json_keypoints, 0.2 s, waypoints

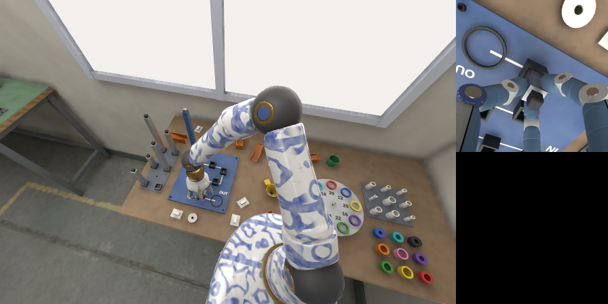R 276 354 67, -4 1 -100, 3 100 0, 17, tips 0 -14 145, 17 9 146, -15 8 146. Base. Camera 10 168 813, 55 13 -82, 24 -97 0
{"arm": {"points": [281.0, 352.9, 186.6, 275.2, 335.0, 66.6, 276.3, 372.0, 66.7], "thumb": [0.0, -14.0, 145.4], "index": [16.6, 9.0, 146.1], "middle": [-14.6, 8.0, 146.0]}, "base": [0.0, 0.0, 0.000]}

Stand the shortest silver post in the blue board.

{"arm": {"points": [281.5, 354.0, 178.8, 274.5, 343.0, 59.0, 275.2, 365.7, 59.0], "thumb": [0.0, -9.5, 143.3], "index": [5.6, 5.5, 141.8], "middle": [-3.5, 3.2, 140.7]}, "base": [0.4, -0.2, -0.001]}
